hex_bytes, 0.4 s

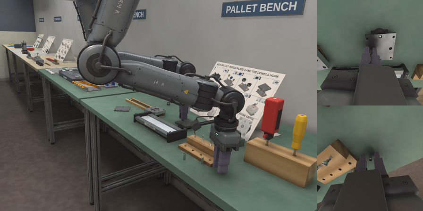R 202 385 662, 0 100 0, 20 0 -98, 22. L 125 364 1049, 0 100 0, 35 0 -94, 7. Base. Camera 408, 1 29 96, 100 -4 0

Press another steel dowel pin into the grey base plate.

800800800800800800FED800800800800800800FFF800800800
